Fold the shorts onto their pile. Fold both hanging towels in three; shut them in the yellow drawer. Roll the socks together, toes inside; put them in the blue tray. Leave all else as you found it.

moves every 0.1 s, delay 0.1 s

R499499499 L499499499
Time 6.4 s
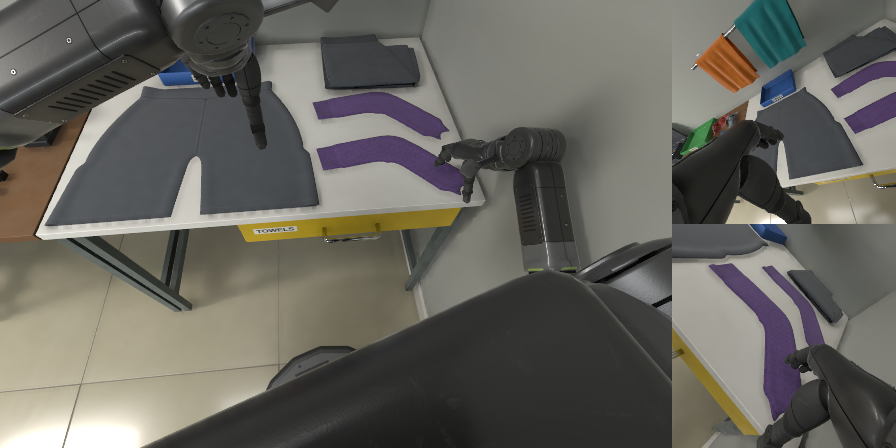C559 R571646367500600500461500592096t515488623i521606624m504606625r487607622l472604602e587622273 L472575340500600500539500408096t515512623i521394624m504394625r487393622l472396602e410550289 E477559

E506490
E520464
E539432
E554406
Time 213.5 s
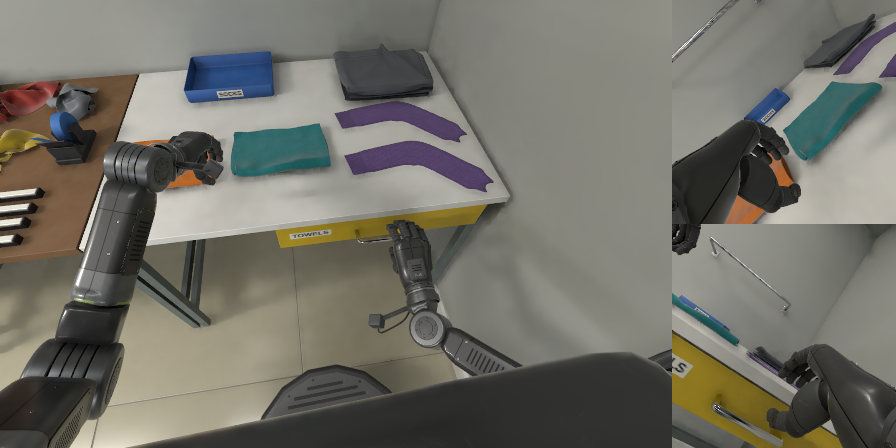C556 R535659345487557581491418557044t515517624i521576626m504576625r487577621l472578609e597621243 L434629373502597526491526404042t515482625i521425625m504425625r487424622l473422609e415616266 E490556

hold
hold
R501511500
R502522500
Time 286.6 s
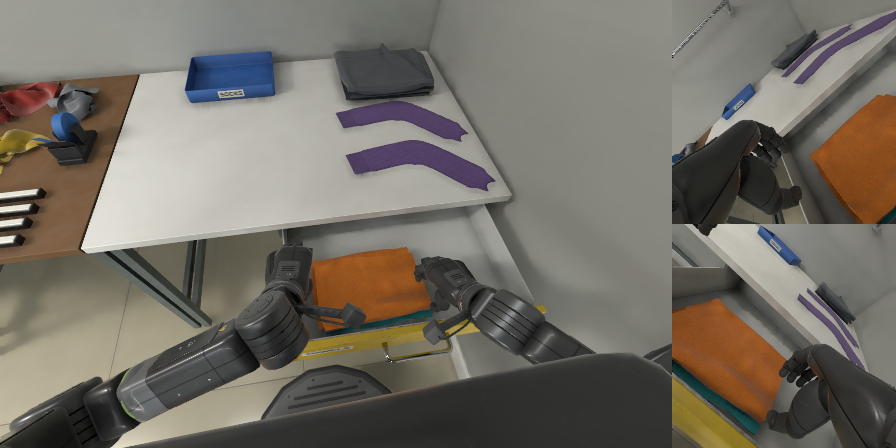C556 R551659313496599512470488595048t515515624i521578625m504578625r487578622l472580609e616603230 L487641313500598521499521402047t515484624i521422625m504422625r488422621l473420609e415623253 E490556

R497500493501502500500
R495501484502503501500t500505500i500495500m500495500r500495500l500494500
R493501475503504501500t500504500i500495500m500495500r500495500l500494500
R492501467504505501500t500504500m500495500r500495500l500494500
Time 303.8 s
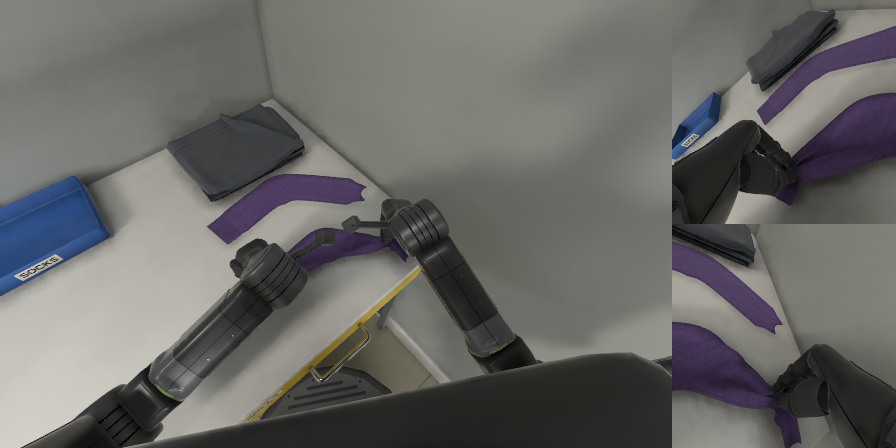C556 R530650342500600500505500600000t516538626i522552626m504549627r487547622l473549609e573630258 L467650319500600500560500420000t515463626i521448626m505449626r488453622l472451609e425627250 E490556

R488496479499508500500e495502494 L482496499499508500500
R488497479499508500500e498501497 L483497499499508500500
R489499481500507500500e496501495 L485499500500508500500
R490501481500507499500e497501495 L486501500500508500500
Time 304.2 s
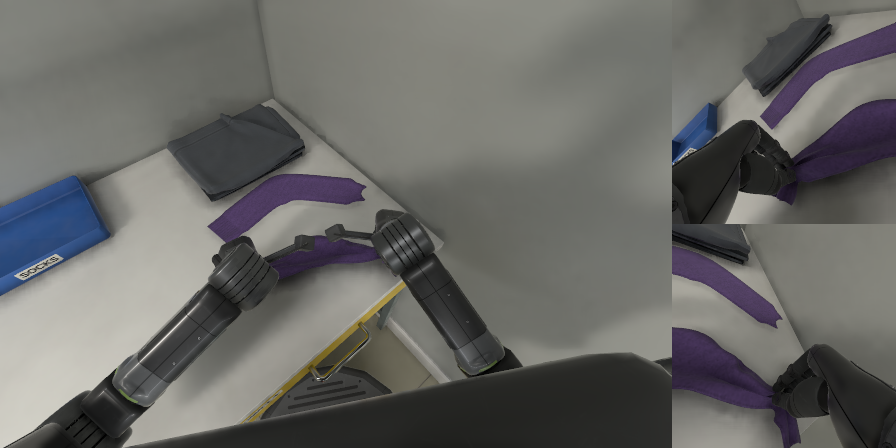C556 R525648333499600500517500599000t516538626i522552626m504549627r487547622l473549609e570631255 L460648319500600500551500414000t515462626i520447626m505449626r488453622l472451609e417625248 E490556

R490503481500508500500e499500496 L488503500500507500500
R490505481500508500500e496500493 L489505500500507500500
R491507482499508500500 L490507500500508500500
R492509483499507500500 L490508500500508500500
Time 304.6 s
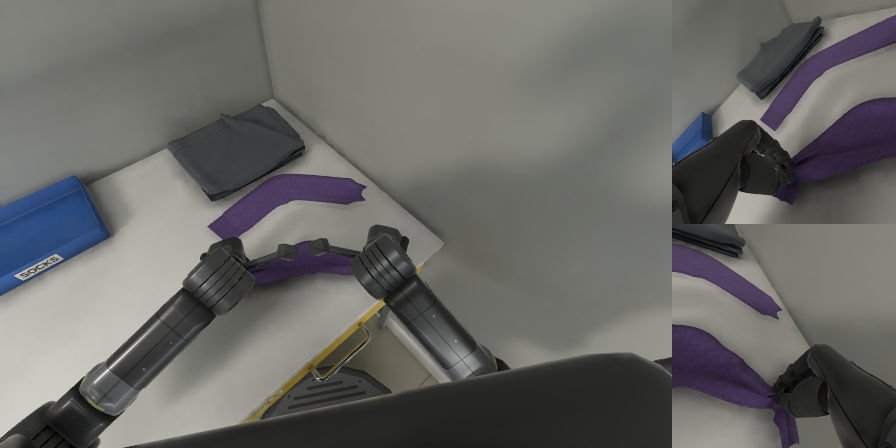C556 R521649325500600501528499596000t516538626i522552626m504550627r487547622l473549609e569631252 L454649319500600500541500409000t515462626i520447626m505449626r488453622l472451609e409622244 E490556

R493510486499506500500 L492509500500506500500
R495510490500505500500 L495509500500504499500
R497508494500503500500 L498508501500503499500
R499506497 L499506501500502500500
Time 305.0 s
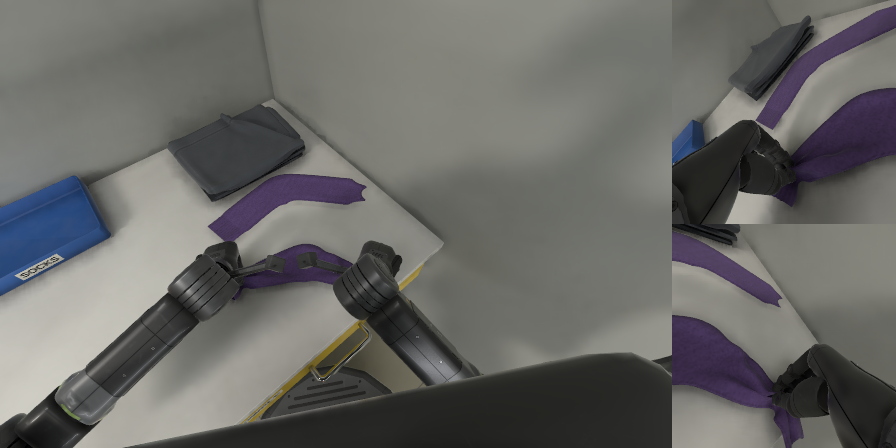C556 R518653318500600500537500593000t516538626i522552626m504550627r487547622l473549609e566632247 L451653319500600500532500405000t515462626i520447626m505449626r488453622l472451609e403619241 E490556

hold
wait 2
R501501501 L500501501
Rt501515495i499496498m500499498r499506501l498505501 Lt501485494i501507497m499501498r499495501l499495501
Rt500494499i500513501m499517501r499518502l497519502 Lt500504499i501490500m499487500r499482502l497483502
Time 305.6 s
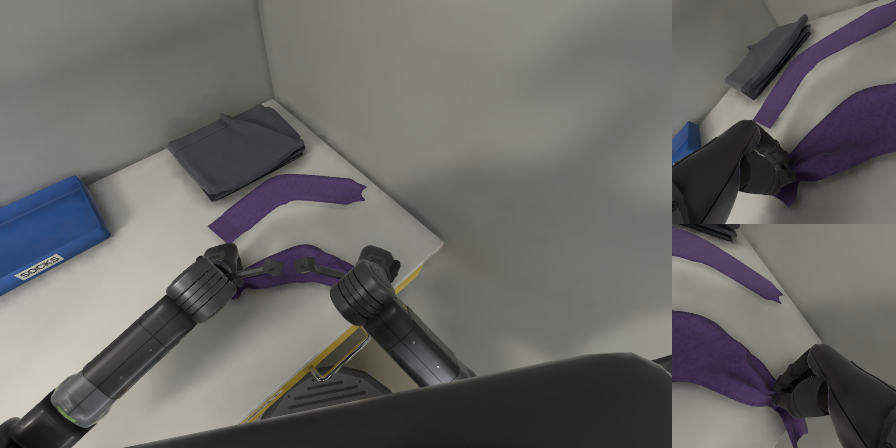C556 R518655318500600500538500592000t516538626i522552626m504550627r487547622l472549609e565632246 L451655319500600500530500405000t515462626i520447626m505449626r488453622l472451609e403619240 E490556

R500501501t499477499i499525500m500526501r499531500l498527501 L500501500t500520499i501480500m500475500r499472501l500471500
R500501501t499472499i499526499m501528500r500528499l501526499 Lt499525500i500478500m501480500r500473500
Ri499523498m501521498r501517498 L500500501i500478498m501483499r501485498
Rm501516496r501507499l502508499 Li499483498m500489499r501494498l501493499
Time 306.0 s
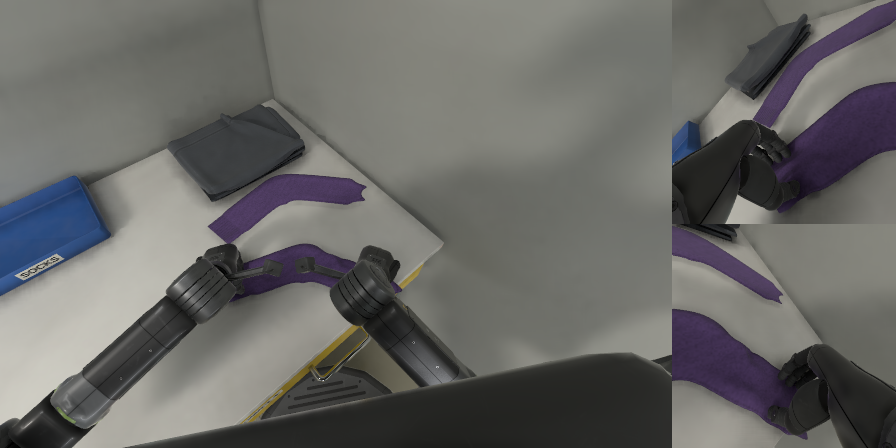C556 R518655318500600500538500592044t515517625i521576626m504576626r486578622l471578610e565632246 L451655319500600500530500405039t515481625i521427626m504427626r487423623l471423610e403619240 E490556

Rt500497500i500503500m501511497 Lt500502500i499488498m500495500
Ri500498501m500503500 Li500499500r500499500
Rm499496502 Li501505501m500502500
Ri500498500m499494502 Li501507501
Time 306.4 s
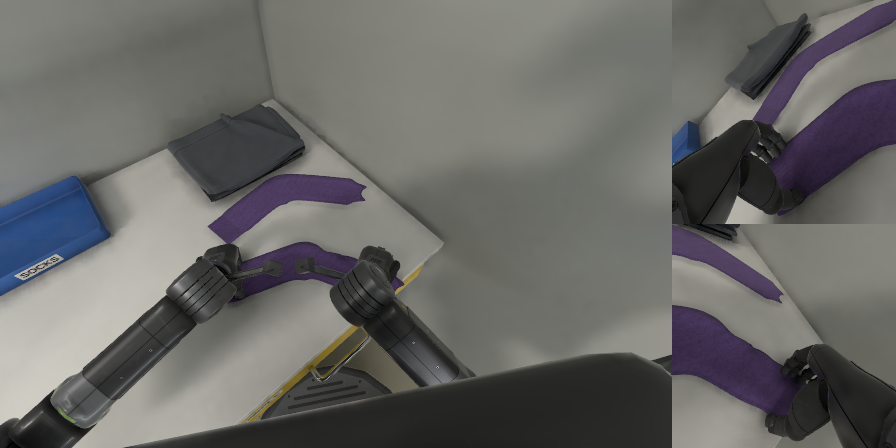C556 R518655318500600500538500592059t514512624i521583626m505587624r487582622l472584610e565632246 L451655319500600500530500405053t515486625i521415624m504420625r487420621l472418609e402619240 E490556

Ri501498500 Li500504501
Rm500498500
Rm500498500
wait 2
R501500500i499501500 L501500501
hold
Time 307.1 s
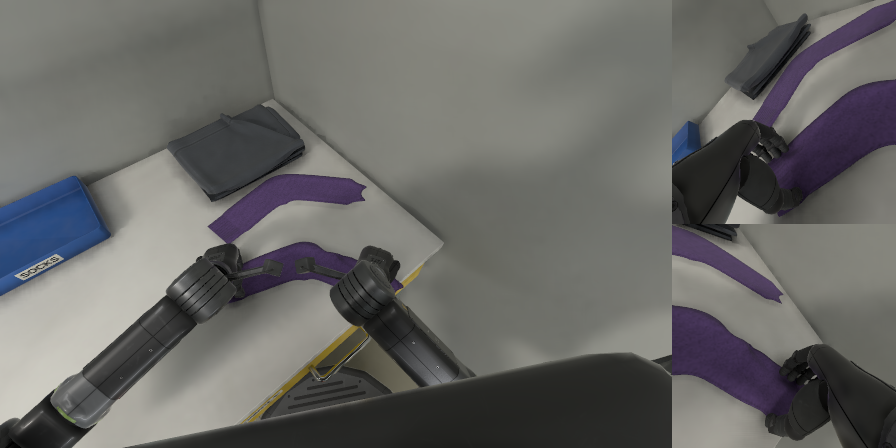C556 R518655318500600500538500592054t514512624i521581626m504581625r487582622l472584610e565632246 L451655319500600500530500405050t515486625i521420626m504421625r487420622l472418609e403619240 E490556

hold
hold
R501496501t501502500i500499500r500496500l500496500 L501496501t501496499i500502499r500505500l501505500
R501492501t501508500i500496500m500498500r500494500l500494500 L501491501t501489499i500506500m500502500r500506500l501506500
R499487502t500502500i500499500m500499500r500497500l500498500 L500486502t501483497i500509499m500505499e497497507
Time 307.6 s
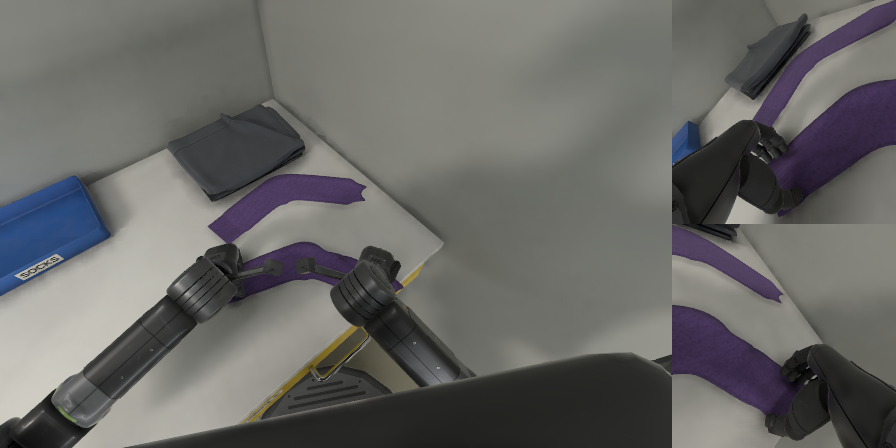C556 R518655317500600500538500592054t515512624i521581626m504581625r487581622l472583610e566632246 L451655319500600500530500405049t515485625i521421625m504421625r487421622l472419609e403619240 E490556

R498484504500499500500t500508499i500496499m500497499r500496500l500497500 L498484503500499500500t500502500i500499500m500501500r500498500l500498500
R497485509501497500500t500498500i501500500m500499500r500503500l500503500 L497486506501497501500i500496500
R495489516501495500500 L497489510501495501500
R494492524501495499500 L497491514501494500500
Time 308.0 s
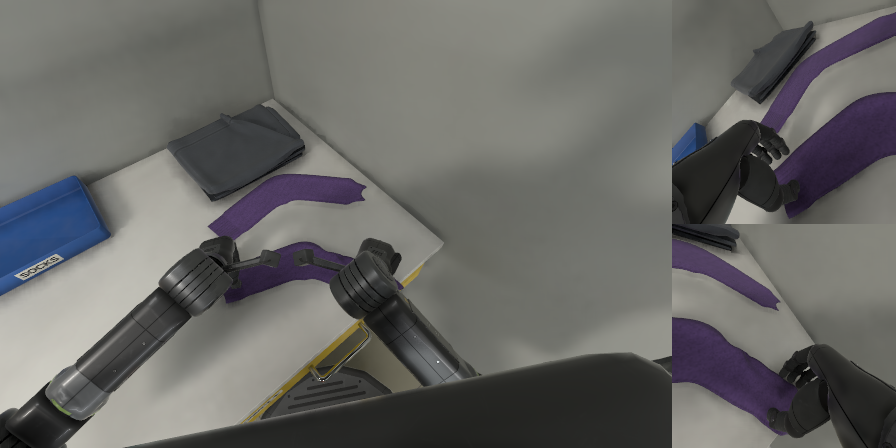C556 R517649319500600501536499593045t515518624i521578625m504578625r487576622l472579610e564632249 L450649320500600501532501405041t515480624i521424625m504423625r487423622l473421610e402618243 E490556

R493494530501495499500m500501500e496498527 L495493518501494500500t500502500
R492494534502494500500e496497530 L494495520501495501500
R492495537502494500500e494496529 L494495521502495501500
R491496538501494500500e492495529 L495496521502494501500
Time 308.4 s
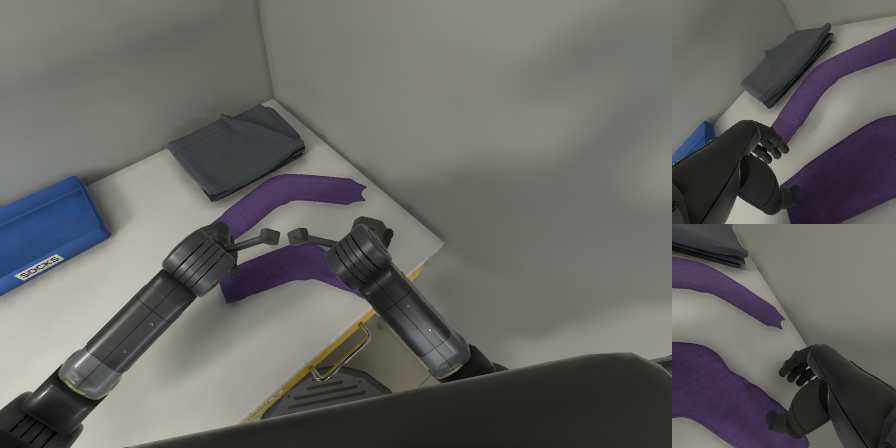C556 R514646331501600503528497596050t515515624i521579626m504579625r487580622l472582610e562632259 L448646327499600502540502408046t515484624i521422625m504423625r487422622l473420609e405619248 E490556

R491496538501494500500e499492534 L495497522501494501500
R492498536502494500500e508488538 L495499521501494501500
R492499535501494500500e514485540 L495499520501494500500
R492500534500494501500e513482540 L494499519500494500500
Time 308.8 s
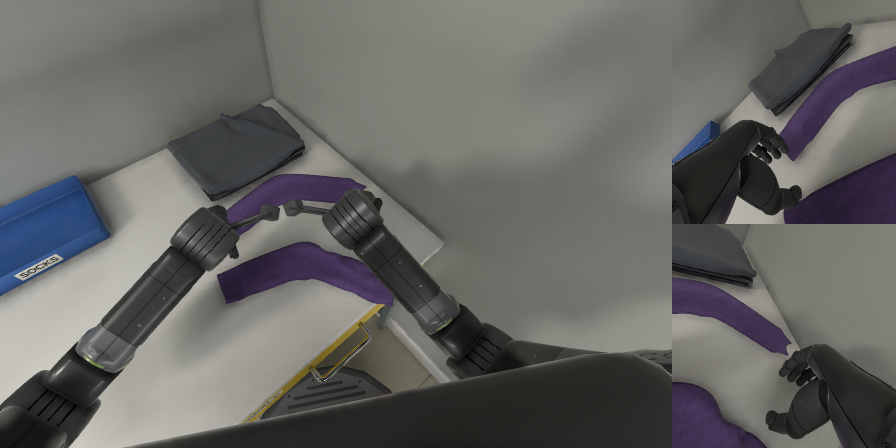C556 R510645347501600504520496598050t515515624i521579626m504579625r487580622l472582610e561628274 L446645336498600504548504412046t515484624i521422625m504422625r487422622l473420609e409619254 E490556

R492501533500495501500e506483534 L494501519500494500500
R491502534500495500500e497486527 L494502519500494500500
R490503534499494500500e496485527 L494503519499494499500
R490504533499493501500e499483527 L493504519499494499500
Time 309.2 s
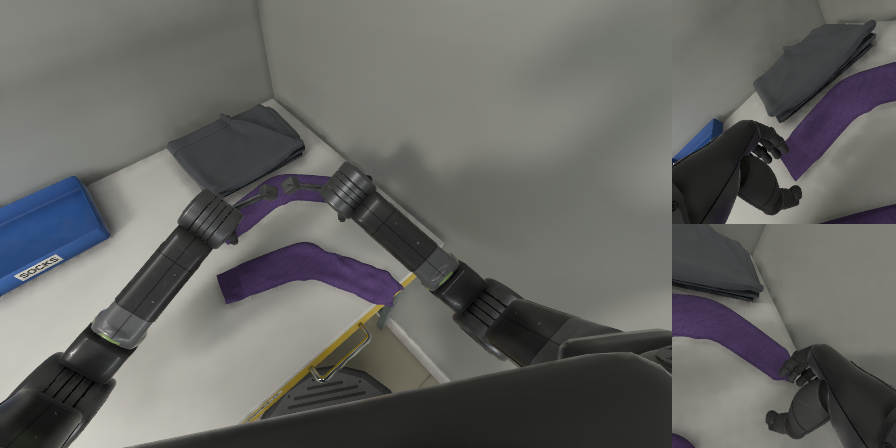C556 R506646362501600504512496599050t515515624i521579626m504579625r487580622l472582610e563621288 L443646344498600503555504417046t515484624i521422625m504422625r487422622l473420609e412618260 E490556

R492505531500494501500e497484522 L494506518500494499500
R493507527500494501500 L496507515500494500500
R494508522499494501500 L497508512499495500500
R497511516499496500500 L497511509499496499500
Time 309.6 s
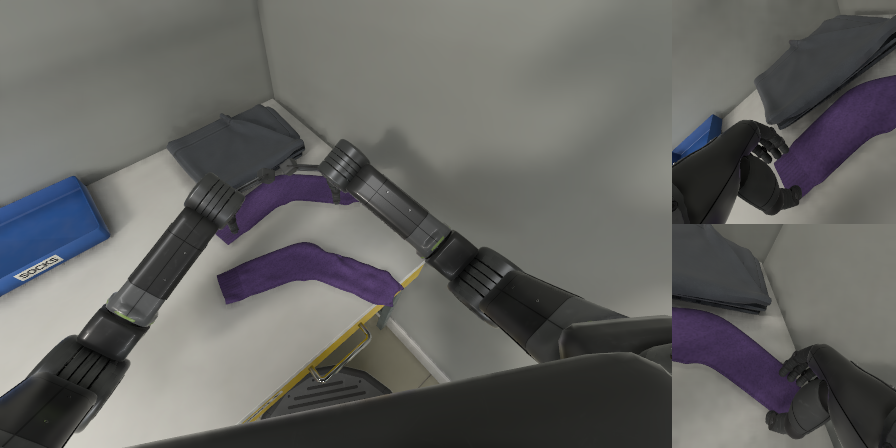C556 R503649375500600502503498600050t515515624i521579626m504580625r487580622l472582610e561615298 L440649352499600502563502422046t515484624i521422625m504422625r487422622l473420609e416617265 E490556

R498513511499498500500 L498513506
R498512505 L499512503
R499509502 L499508501500500500500
R501505500500500500500 L500504500
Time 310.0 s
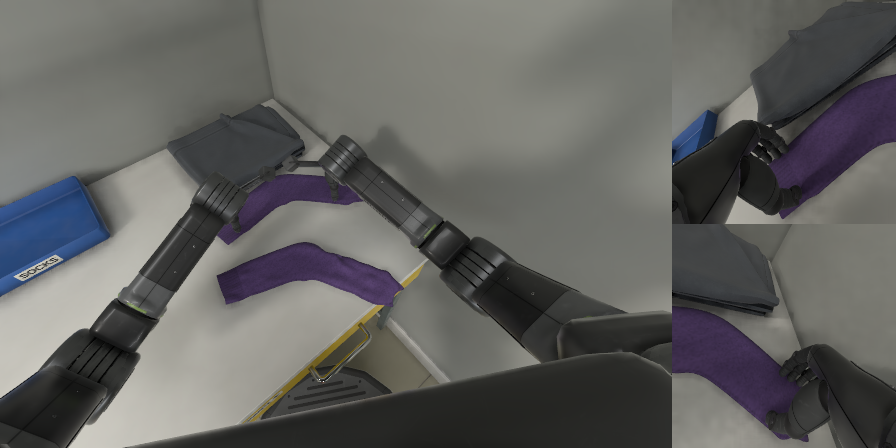C556 R501654381500600500498500600050t515515624i521579626m504580625r487580622l472582610e558613300 L439654355500600500565500424046t515484624i521422625m504422625r487422622l473420609e418617267 E490556

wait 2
Ri499501500
hold
Rm500500501
L500499498
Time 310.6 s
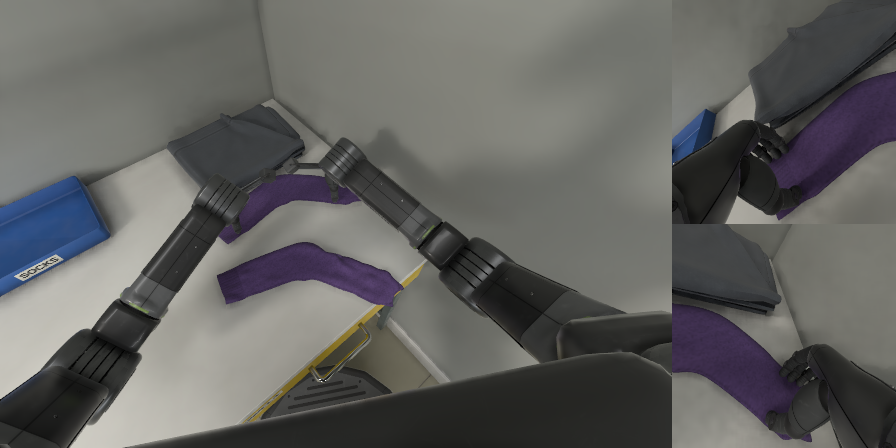C556 R501655381500600500498500600050t515514624i521579626m504579625r487580622l472582610e558613300 L439655356500600500565500424046t515484624i521422625m504422625r487422622l473420609e419617267 E490556

hold
hold
Rm500501500
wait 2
Rt500505500i500495500m500495500r500495500l500497499 Lt500495500i500505500m500504500r500505500l500504500
R500500499
Rt500505500i500495500m500495500r500495500l500496500 Lt500495500m500504500r500505500
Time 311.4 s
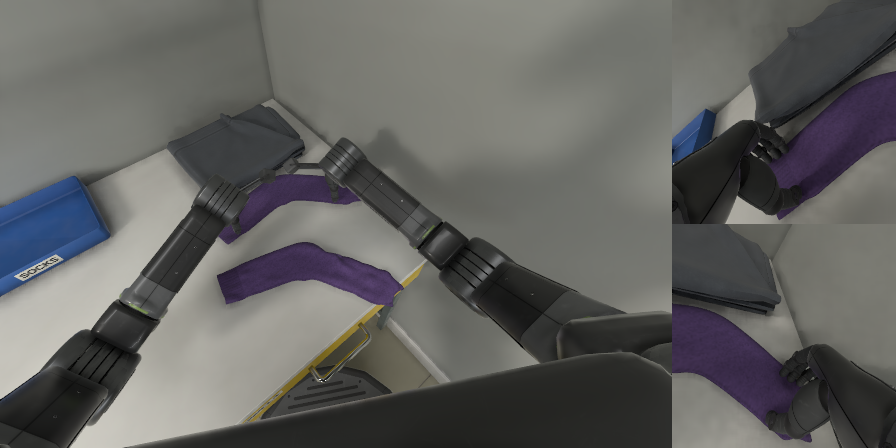C556 R501655381500600500498500600048t515515624i521578626m504578625r487579622l472581609e558613300 L439655355500600500565500424045t515483624i521423625m504423625r487423622l473421609e418617267 E490556

Rt500504500i500494500m500495500r500495500l500494500 Lt500496500i500504500m500504500r500505500l500504500
Rt500504500m500495500r500495500l500494500 Lt500496500i500504500m500504500r500505500
Rt500504500i500494500m500495500r500495500l500495500 Li500504500m500504500r500505500l500504500
Rt500504500i500494500m500495500r500495500l500495500 Lt500496500i500504500m500504500r500505500l500504500
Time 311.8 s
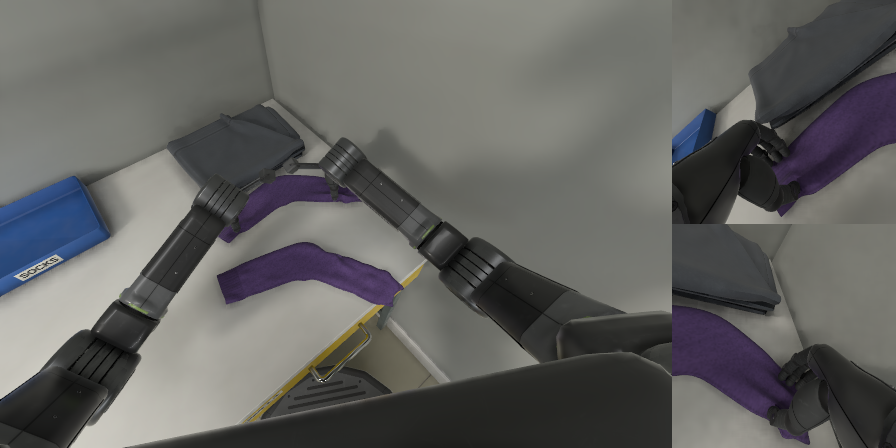C556 R501655381500600500499500600036t515521625i521572626m504571625r487572622l473574609e558613300 L439655355500600500565500424034t515478624i521429625m504429625r487430622l473427609e418617267 E490556

Rt500505500i501494500m500495500r500495500l500495500 Lt500496500i500504500m500504500r500505500l500504500
Rt500505500i501494500m500495500r500495500l500495500 Lt500496500i500504500m500504500r500505500l500505500
Rt500505500i500494500m500495500r500495500l500495500 Lt500496500i500504500m500504500r500505500l500505500
Rt500505500i500494500m500495500r500495500l500495500 Lt500496500i500504500m500504500r500505500l500505500
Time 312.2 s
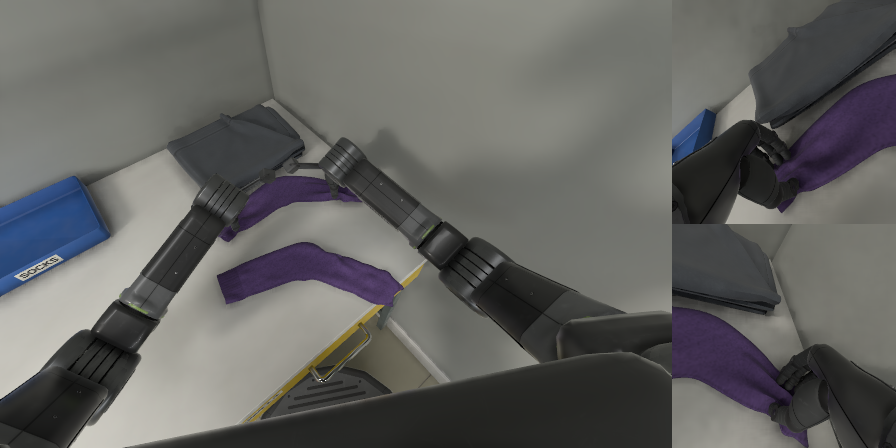C556 R501655381500600500499500600024t515525625i521565626m504565625r487566622l473568609e558613300 L439655355500600500565500424025t515474624i521434625m504434625r487437622l472432610e418617267 E490556

Rt500505500i500494500m500495501r500495500l500495500 Lt499496500i500505500m500504500r500505500l500506500
Rt500505499i500494499m500495500r500495500l500495500 Lt499496500i500505500m500504500r500505500l500506500
Rt500506500i500493500m500495500r500495500l500495500 Lt500496500i500505500m500504500r500505500l500506500
Ri500494500m500495500r500495500l500495500 Lt500495500i500505500m500504500r500505500l500506500
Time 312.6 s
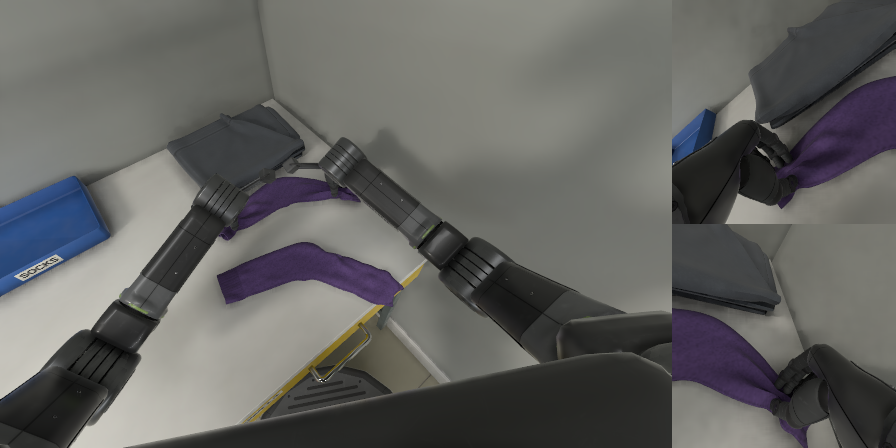C556 R501655381500600500499500600012t516531625i521557626m504558626r487559622l473562609e558613300 L439655355500600500565500424015t515469624i521439625m504439625r487443622l472439610e418617267 E490556

Rt499504500i500494500m500495500r500495500l500495500 Lt500495500i500505500m500505500r500505500l500506500
Rt499506500i500493499m500495500r500495500l500495500 Lt500495500i500505500m499505500r500506500l500506500
Rt500506500m500495500r500494500l500495500 Lt500494500i500506500m500505500r500506500l500506500
Rt500507500m500495500r500494500l500495500 Lt500494500i500506500m500505500
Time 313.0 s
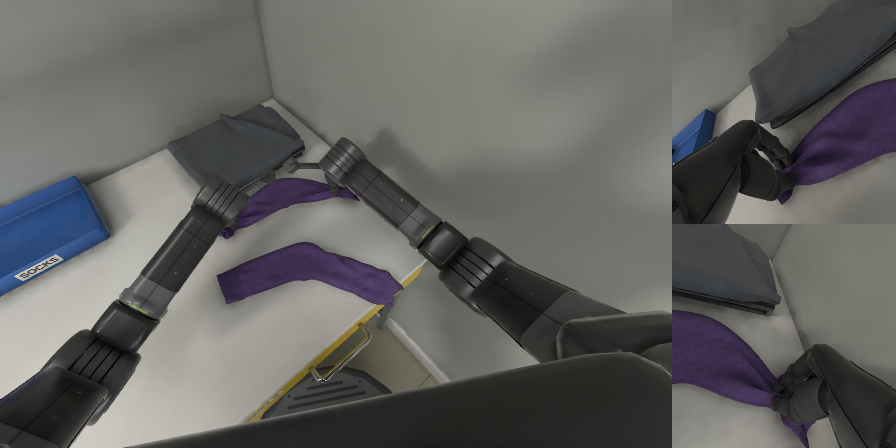C556 R501655381500600500499500600002t515535625i521551626m504552626r487553622l472555609e558613301 L439655355500600500565500424005t515465625i521445626m504444625r487449622l472446610e418617267 E490556

Rt500506498m500498499l500495500 Lt500493500i500507499m500505500l501503499
Rt500512496i499494498m500497498 Lt500491499i500507498m500506500
Rt501517494i499492497m500496497 L501500499t500494498i500504498m500504499
R501498499t502521492i498489495m501494497 L501498499t500488496i499508497m500503498
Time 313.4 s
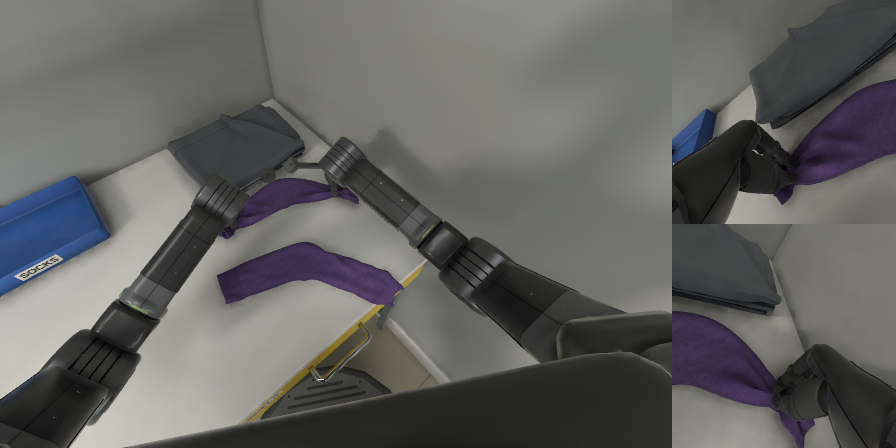C556 R501655381500600500499500600000t515536625i522550625m504551626r487547622l472549609e558613301 L439655355500600500565500424001t515463626i522448626m504448627r487453622l473451609e418617267 E490556

R501493498t502520493 L501494498t501481494i499511496m500505497
R502488495500501500500 L501488497500501500500t502474491i498512495m501506497
R502483491500502500500m500493497 L500483495500502500500i498512495
R503482486501504500500i499490496 L501482491500504500500
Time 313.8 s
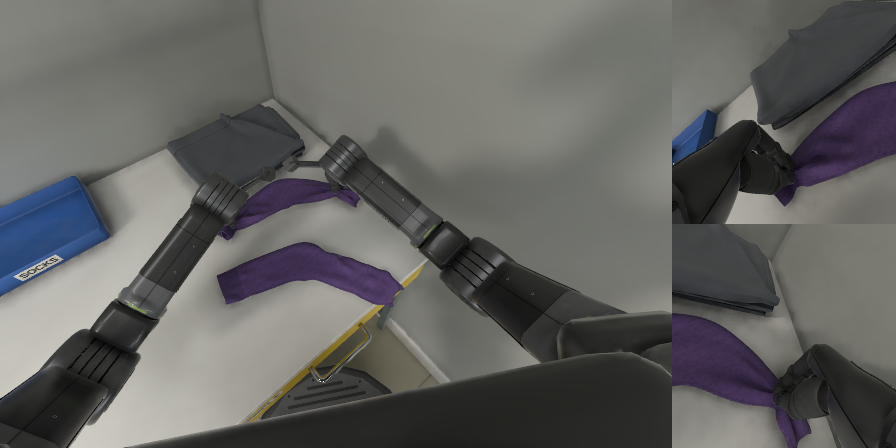C556 R502653380500600500499500600000t515540625i520548625m505551626r487547622l472549609e559613300 L440653355500600500565500424000t515464626i522450626m504450626r487453622l473451609e418617266 E490556

R505483481500505500500 L502483489500505500500m500505497
R507485476500505500500 L503485487500505500500e489498495
R508487473500505500500 L503487485500505500500
R508489471500505500500 L504489484500505500500
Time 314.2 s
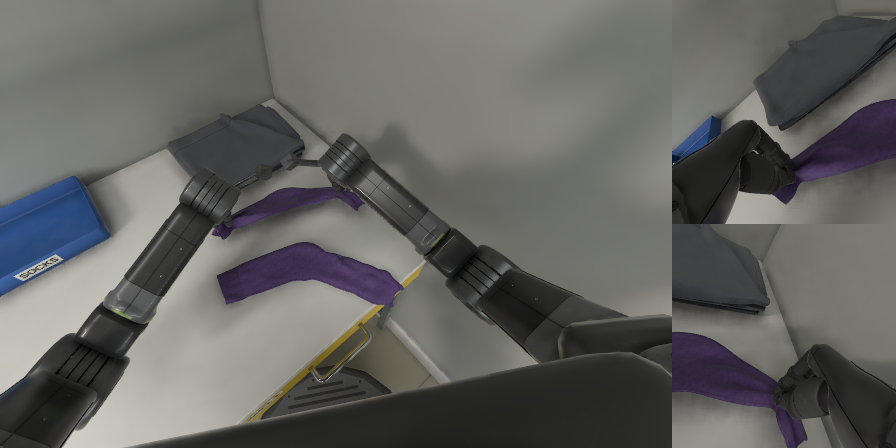C556 R504646373500600500506500600000t515540625i520548625m504551626r487547622l472549609e561615297 L440646351500600500560500420000t514464626i521450625m504450625r487453622l473451609e414616265 E490556

R509491470499506500500e510507489 L505491484500506500500
R509494471499506500500 L506494485499506500500
R509496472500505500500 L506496486499506500500
R509498472500506500500 L507497486500506500500
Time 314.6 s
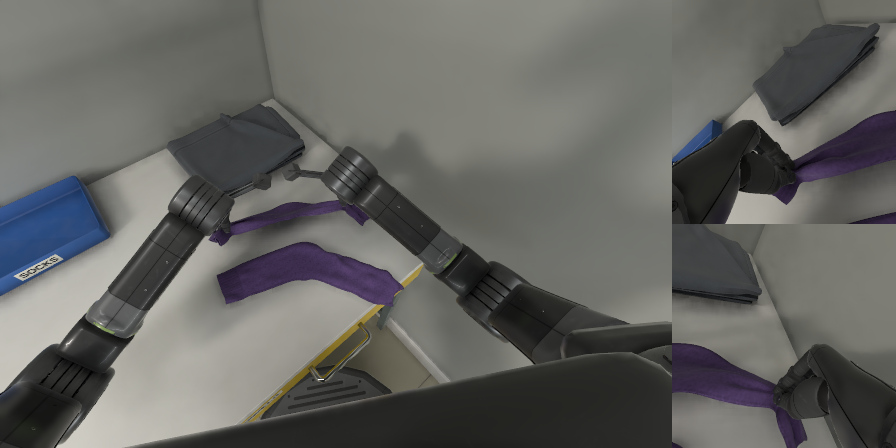C556 R507642361500600500514500599000t515540625i520548625m504551626r487547622l472549609e566619292 L442642344500600500553500415000t514464626i521450625m504450625r487453622l473451609e411617261 E490556

R509498472499506499500 L507498486500506500500
R508498473499506499500 L507498486500506500500
R509499473500506500500 L507498487500506500500
R509499473500506500500 L508499487500506499500
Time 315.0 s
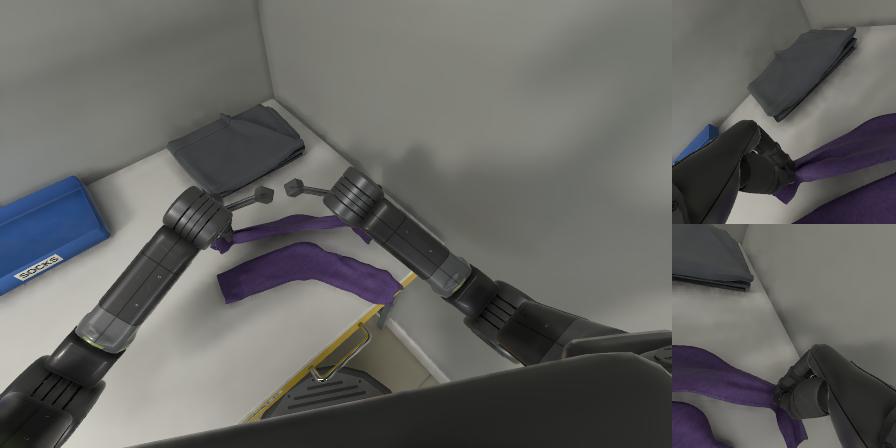C556 R511642349500600500522500597000t515540625i520548625m504551626r487547622l472549609e568622285 L445641339500600500545500411000t514464626i521450625m504450625r487453622l473451609e409617258 E490556

R510499473499506500500 L508499487500506499500
R510499472499506500500e507505486 L508499486500506500500
R509499473500506499500e507504487 L508499487500506500500
R509499475500506499500 L508499489500506500500
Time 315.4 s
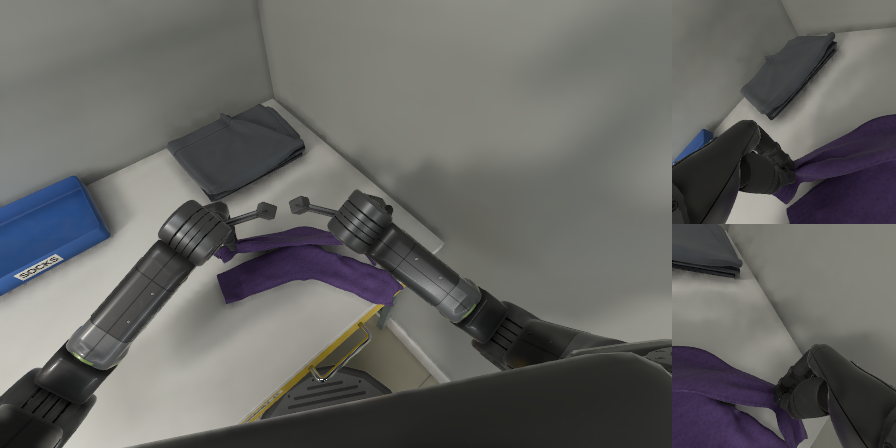C556 R515641337499600500531500595000t515540625i520548625m504551626r487547622l472549609e571625278 L448641333500600500537500407000t514463626i521450625m504450625r487453622l473451609e407618254 E490556

R508500479500505500500 L507499490499505500500
R506500485499503500500 L505499493499503500500
R503500491499502500500 L504499496500502500500
hold
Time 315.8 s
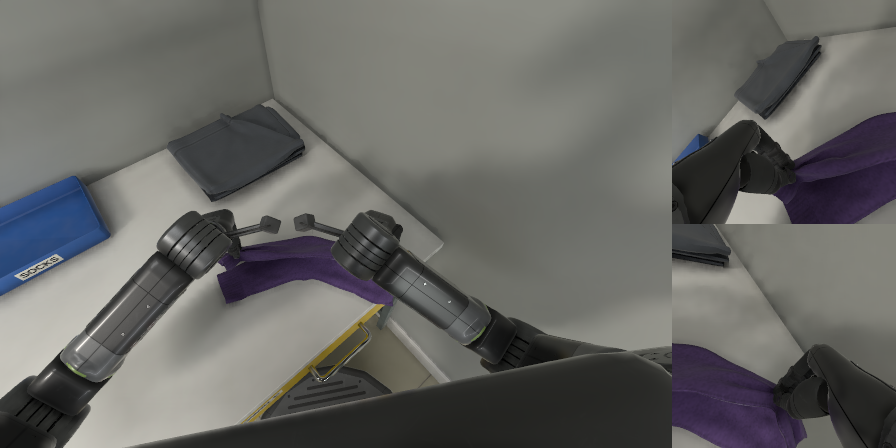C556 R518641328500600500538500593000t514540625i520548625m504551626r487547622l472549609e573627273 L451641329500600500531500405000t514463626i521450625m504450625r487453622l473451609e406618252 E490556

R501499499
R501499500
L500500500
hold
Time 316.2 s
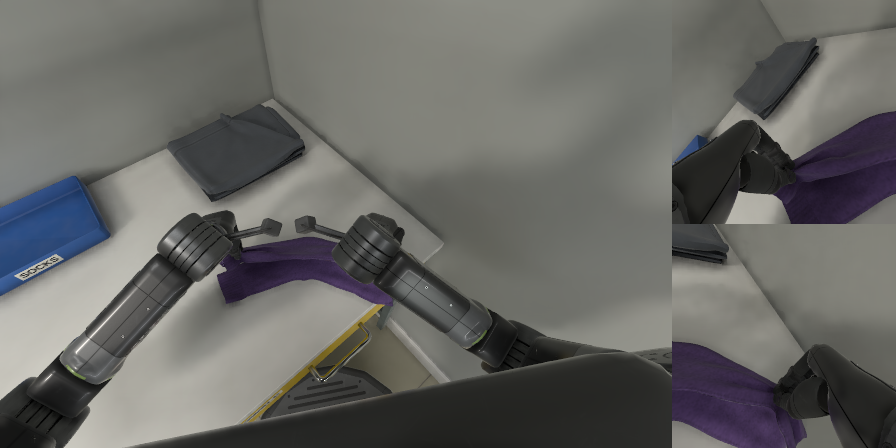C556 R518641327500600500539500592000t514540625i520548625m504551626r487547622l472549609e573627272 L451641329500600500530500405000t514463626i521450625m504450625r487453622l473451609e406618252 E490556

hold
L500499500
hold
R500500499 L500500499
R500502497 L500501496
R500504492 L500504492
R500506489 L500507489
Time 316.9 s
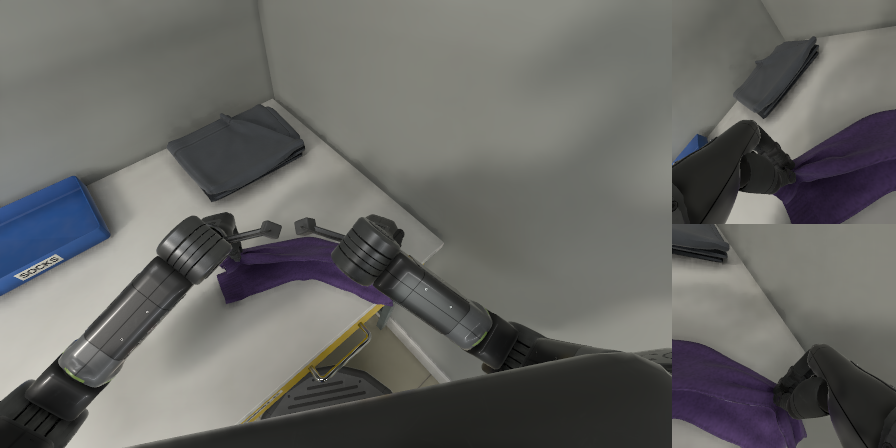C556 R518642326500600500539500592000t514540625i520548625m504551626r487547622l472549609e573627272 L451642327500600500530500405000t514463626i521450625m504450625r487453622l473451609e405618251 E490556

R500510487 L500509487e494500489
R500512487 L500511487
R499513488 L500514488
R499514489 L500515490
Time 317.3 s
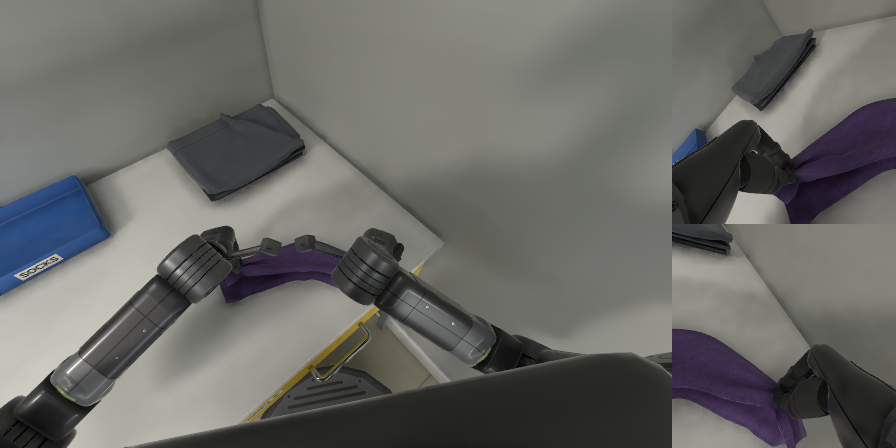C556 R518646321500600500539500592000t514540625i520548625m504551626r487547622l472549609e575628267 L451646322500600500530500405000t514463626i521450625m504450625r487453622l473451609e403618246 E490556

R500515492 L500515492
R500514495e506499494 L500514494
R501511497 L500511496
R501507498 L500507499
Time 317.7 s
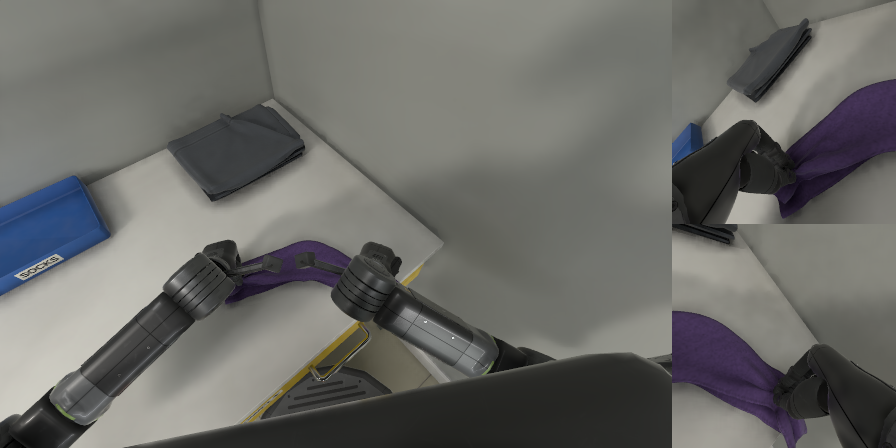C556 R518653318500600500539500592000t514540625i520548625m504551626r487547622l472549609e577628263 L451653319500600500530500405000t514463626i521450625m504450625r487453622l473451609e403619241 E490556

R500504499
hold
R500500501
hold
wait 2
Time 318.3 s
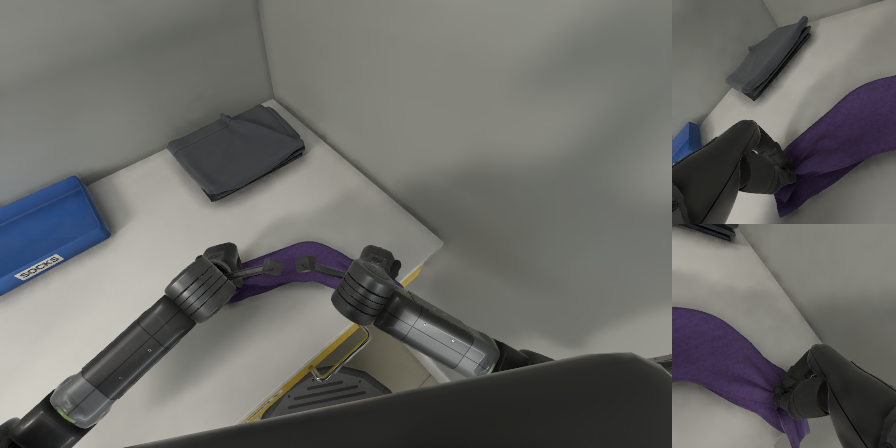C556 R518654317500600500539500592000t514540625i520548625m504551626r487547622l472549609e577628263 L451654319500600500530500405000t514463626i521450625m504451625r487453622l473451609e403619240 E490556

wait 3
Rt502512495i500495498m500499498r500505501l499505501 Lt502482493i500507497m500500499r500495501l498496501
Rt501494499i501512502m500513500r499518502l497517502 Lt501500498i501489502m500486501r499483501l497486502
Rt501477500i502529502m500522500r499528501l499530501 Lt501517499i500477501m500478501r499473501l499474501
Rt501472501i501527501m501525500r500526499 Lt501522499i500473500m500476500r500474500l501474499
Rt500479501i500522498m501518500r501516498 Lt500522499i499478497r501486499
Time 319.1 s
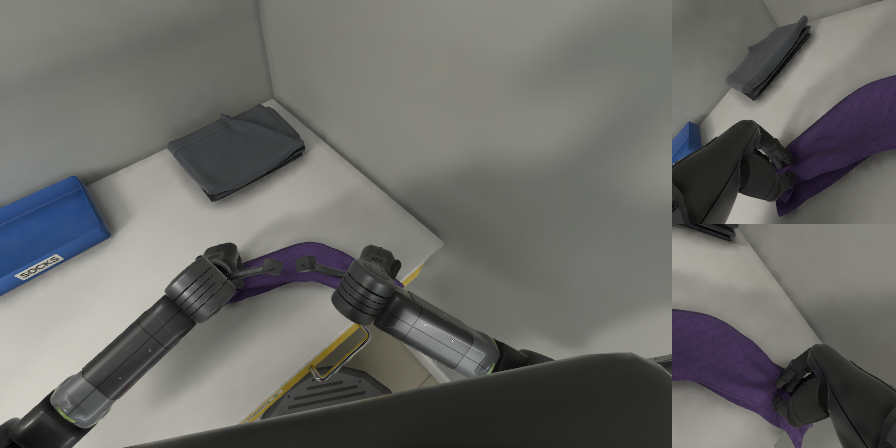C556 R518654317500600500539500592024t515528625i521566627m503567626r486569623l470572611e577628263 L451654319500600500530500405020t515471625i521437628m504434626r486432623l470432611e403619240 E490556

Rt500491499i500517496m500511499r501508499l502507498 Lt500510499i500486497m500492499r501493498l502492499
Ri500513497m500504500 Lt500502500i500496499m500497500
Ri500503500r500501500 Li500501500
Ri500496502m500499500 Li500502501
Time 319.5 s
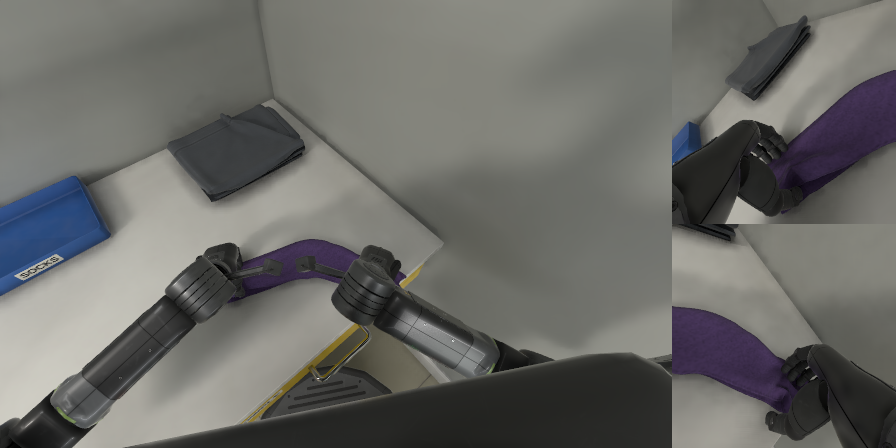C556 R518654317500600500539500592056t515514624i521587623m504581625r487581622l473582609e578628262 L451654319500600500530500405049t515485624i521420625m504422625r487421621l473419609e403619240 E490556

Ri500494502
hold
Ri500498500
hold
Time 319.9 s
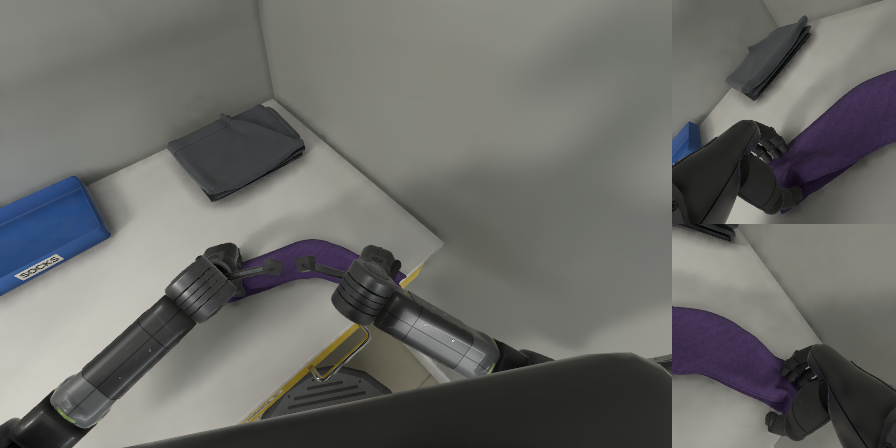C556 R518654317500600500539500592053t515513624i521581626m504580625r487581622l473583609e578628262 L451654319500600500530500405048t515485625i521421625m504422625r487421621l473419609e403619240 E490556

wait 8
L500500501
hold
L500500501
hold
hold
R500496500 L500495501
R500491500 L500489501
R500487501500498500500 L500483501501501501500
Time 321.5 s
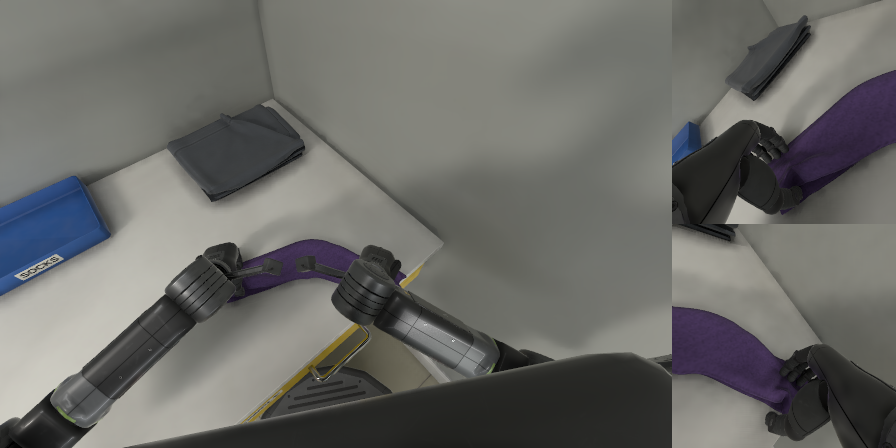C556 R518654317500600500539500592052t515513624i521581625m504580625r487581622l473583609e577628263 L451654319500600500530500405048t515485625i521421625m504422625r487421621l473419609e403619240 E490556

R501485502500495500500 L499479502503501501500
R502485504500492500500 L495477506504502501500
R502487505500491500500 L491478510505503502500
R502491505500492500500 L491484510504502501500
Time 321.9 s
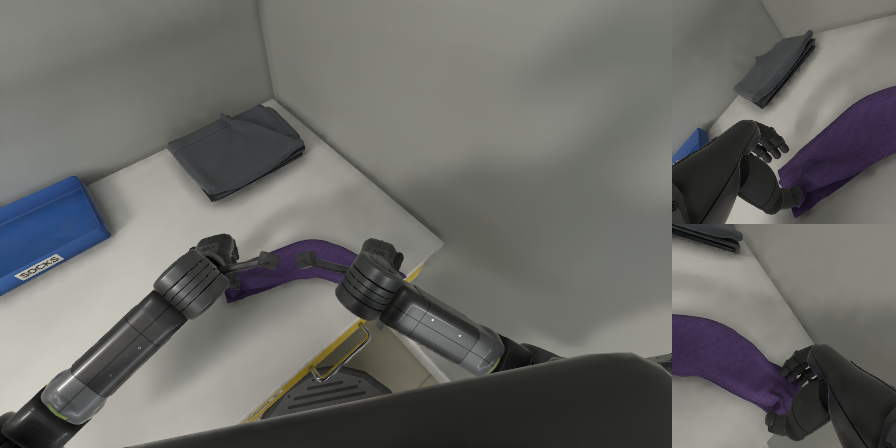C556 R518648318500600500532500595052t515513624i521581625m504580625r487581622l473583609e578628265 L450645320499600504528504404048t515485625i521421625m504422625r487421621l473419609e401618242 E490556

R502494504500495500500 L493490508503501501500
R501497502500498500500
R501499501500499500500 L499498502
hold
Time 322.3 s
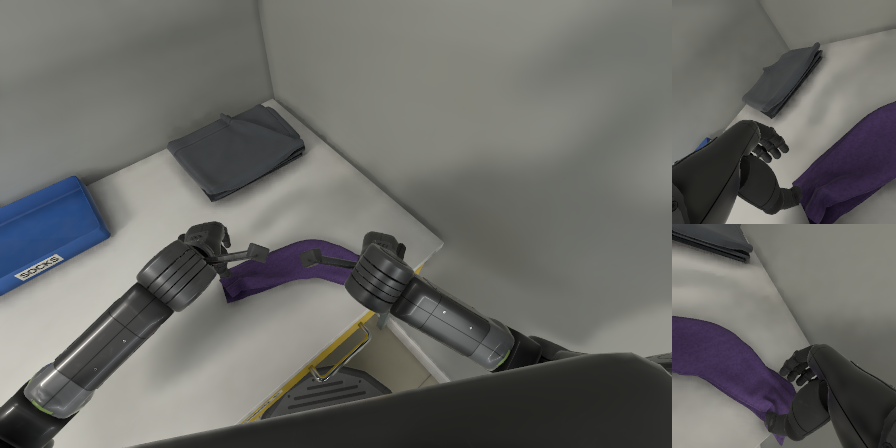C556 R519645319500600500525500597052t515513624i521581625m504580625r487581622l473583609e581626267 L447641323498600509526509404048t515485625i521421625m504422625r487421621l473419609e399616243 E490556

hold
B499501500
B493506499
B483516498
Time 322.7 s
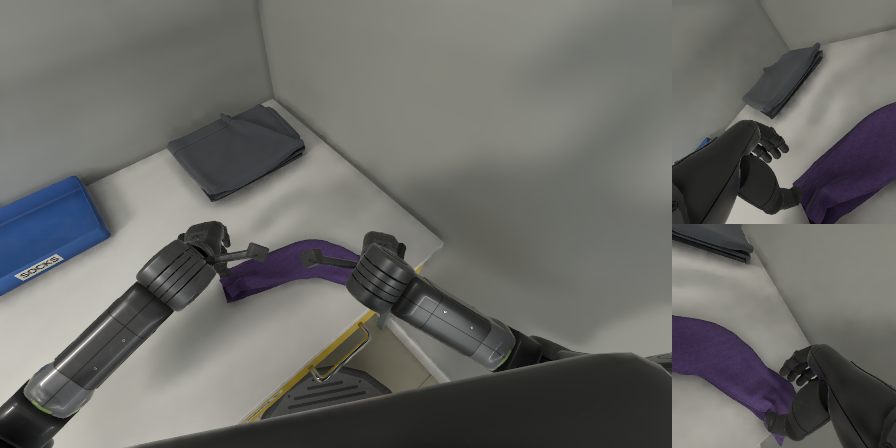C556 R519645319500600500524500597052t515513624i521581625m504580625r487581622l473583609e581626267 L447640324498600509526509404048t515485625i521421625m504422625r487421621l473419609e399616243 E490556

B471527496
R496497494 B464534496
B461536496
B465533496
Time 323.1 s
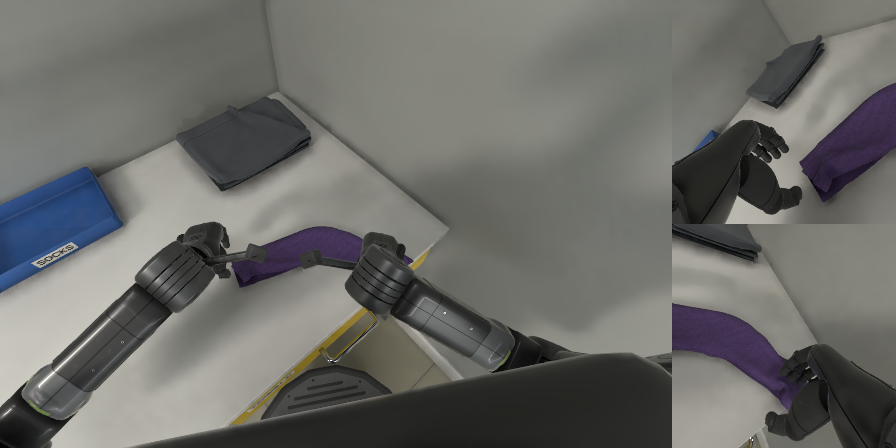C556 R518645318500600500524500597052t515513624i521581625m504580625r487581622l473583609e580626265 L446641323497600508526509404048t515485625i521421625m504422625r487421621l473419609e398616241 E490556

B473525496
B485515498
hold
hold
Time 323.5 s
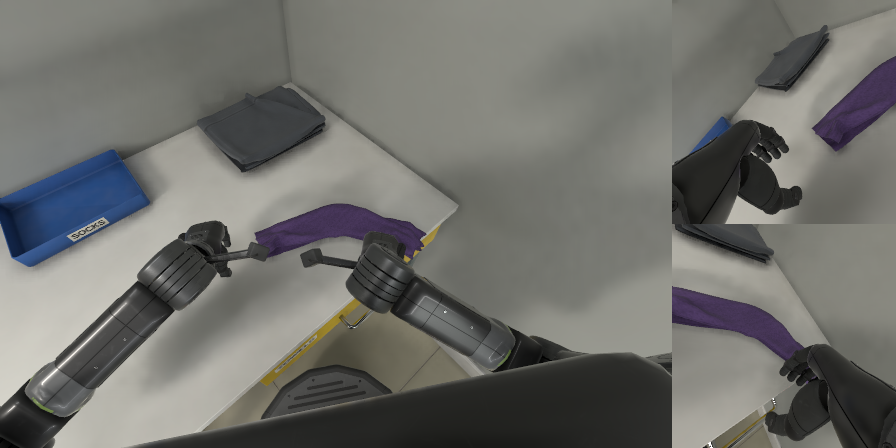C556 R520645321500600501524499597052t515513624i521581625m504580625r487581622l473583609e582626269 L448640325498600509526509404048t515485625i521421625m504422625r487421621l473419609e401616246 E490556

hold
hold
hold
hold
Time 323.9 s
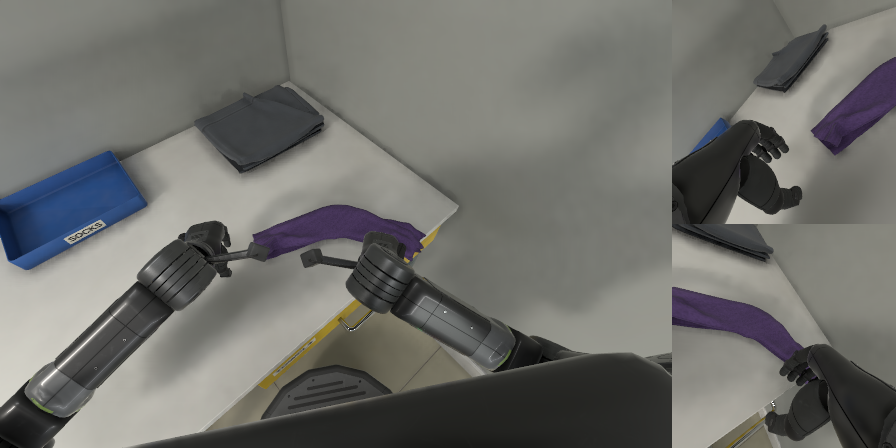C556 R519646319500600500524500597052t515513624i521581625m504580625r487581622l473583609e580626266 L447641323497600508526509404048t515485625i521421625m504422625r487421621l473419609e398616242 E490556

L500499500
hold
hold
R502500502500498500500t500502500i500499500r500498500l500497500
